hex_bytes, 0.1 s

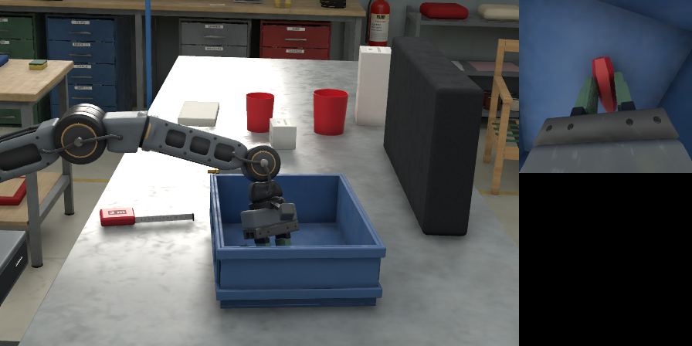R 51 664 1400, 19 93 -33, -86 -1 -51, 29. Camera 705, 1 33 94, 100 -3 0

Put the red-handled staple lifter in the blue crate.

7EE801836800800800FFF
